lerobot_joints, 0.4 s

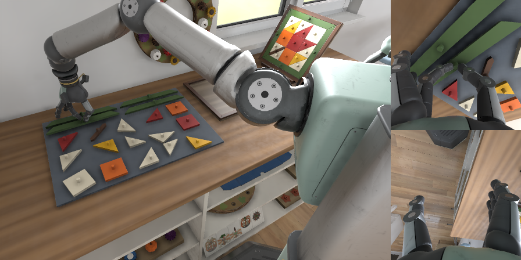R joints 144 31 -115 119 -73 42 112, 424 -138 247, -1 -1 -100, 47 88 -1, 126, tips 0 -75 145, 23 74 147, 0 74 147, -23 74 147. L joints 137 57 108 62 43 46 -137, 221 840 42, 1 0 -100, -3 -100 0, 7, tips 0 12 145, 23 -89 140, 0 -12 146, -23 -89 140. Torso joints 674. Base. Camera -397 280 646, 73 16 -67, 24 -97 3
{"right_j1.pos": 143.8, "right_j2.pos": 31.1, "right_j3.pos": -115.5, "right_j4.pos": 119.3, "right_j5.pos": -72.6, "right_j6.pos": 41.9, "right_j7.pos": 112.3, "right_grip.pos": 100, "right_thumb_x.pos": 0.0, "right_thumb_y.pos": -75.3, "right_thumb_z.pos": 145.1, "right_index_x.pos": 23.0, "right_index_y.pos": 73.7, "right_index_z.pos": 146.7, "right_middle_x.pos": 0.0, "right_middle_y.pos": 73.7, "right_middle_z.pos": 146.7, "right_ring_x.pos": -23.0, "right_ring_y.pos": 73.7, "right_ring_z.pos": 146.7, "left_j1.pos": 136.9, "left_j2.pos": 57.2, "left_j3.pos": 108.3, "left_j4.pos": 61.5, "left_j5.pos": 42.6, "left_j6.pos": 46.0, "left_j7.pos": -137.4, "left_grip.pos": 5, "left_thumb_x.pos": 0.0, "left_thumb_y.pos": 12.4, "left_thumb_z.pos": 144.8, "left_index_x.pos": 23.0, "left_index_y.pos": -88.6, "left_index_z.pos": 139.5, "left_middle_x.pos": 0.0, "left_middle_y.pos": -12.2, "left_middle_z.pos": 146.2, "left_ring_x.pos": -23.0, "left_ring_y.pos": -88.6, "left_ring_z.pos": 139.5, "t1.pos": 674.1, "forward.pos": 0.0, "left.pos": 0.0, "turn_left.pos": 0.0}

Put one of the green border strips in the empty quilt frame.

{"right_j1.pos": 143.9, "right_j2.pos": 31.1, "right_j3.pos": -115.5, "right_j4.pos": 119.1, "right_j5.pos": -72.7, "right_j6.pos": 42.0, "right_j7.pos": 112.1, "right_grip.pos": 100, "right_thumb_x.pos": 0.0, "right_thumb_y.pos": -75.3, "right_thumb_z.pos": 145.1, "right_index_x.pos": 23.0, "right_index_y.pos": 73.6, "right_index_z.pos": 146.8, "right_middle_x.pos": 0.0, "right_middle_y.pos": 73.6, "right_middle_z.pos": 146.7, "right_ring_x.pos": -23.0, "right_ring_y.pos": 73.6, "right_ring_z.pos": 146.8, "left_j1.pos": 140.4, "left_j2.pos": 48.2, "left_j3.pos": 107.3, "left_j4.pos": 72.0, "left_j5.pos": 39.8, "left_j6.pos": 45.1, "left_j7.pos": -133.3, "left_grip.pos": 0, "left_thumb_x.pos": 0.0, "left_thumb_y.pos": 5.4, "left_thumb_z.pos": 142.1, "left_index_x.pos": 23.0, "left_index_y.pos": -79.6, "left_index_z.pos": 144.6, "left_middle_x.pos": 0.0, "left_middle_y.pos": 0.7, "left_middle_z.pos": 140.8, "left_ring_x.pos": -23.0, "left_ring_y.pos": -79.6, "left_ring_z.pos": 144.6, "t1.pos": 672.9, "forward.pos": 0.0, "left.pos": 0.0, "turn_left.pos": 0.0}
